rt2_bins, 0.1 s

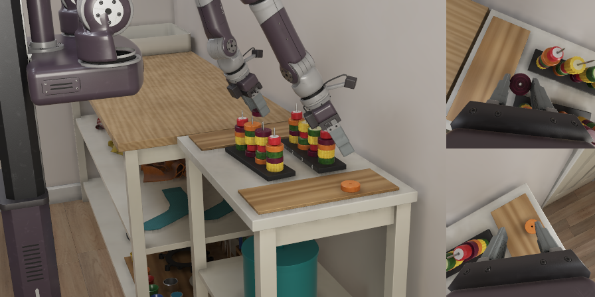R 590 -233 110, 48 -15 -87, -31 -95 -1, 58. L 518 143 110, 49 11 -86, 20 -98 0, 43. Base. Camera -131 -1592 638, 28 90 -33, 95 -31 -4

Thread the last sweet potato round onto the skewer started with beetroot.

0 128 122 120 127 128 126 97 135 113 134 128 128 119 144 128 128 128
